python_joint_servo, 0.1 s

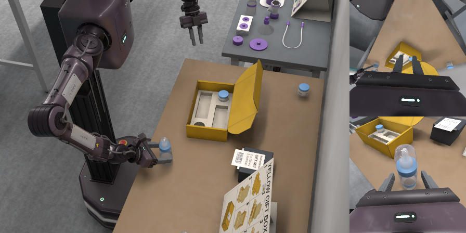R joints 66 94 -141 118 28 13 -132, 318 -280 68, 64 55 -53, 65 -76 0, 73. L joints 84 96 -96 136 -54 3 69, 357 244 196, 24 -42 -88, 85 52 -2, 24. Torso joints 793. Base. Camera 662 -1289 1456, -18 64 -74, 98 21 -6
right.servo_j([1.157, 1.642, -2.462, 2.061, 0.483, 0.230, -2.299])
right.gripper.move(0.073)
left.servo_j([1.462, 1.681, -1.673, 2.367, -0.947, 0.055, 1.207])
left.gripper.move(0.024)
torso.move(0.793)
base.move(0.000, 0.000, 0.000)

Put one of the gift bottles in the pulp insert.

right.servo_j([1.158, 1.643, -2.461, 2.061, 0.481, 0.230, -2.299])
right.gripper.move(0.043)
left.servo_j([1.462, 1.680, -1.673, 2.366, -0.947, 0.055, 1.207])
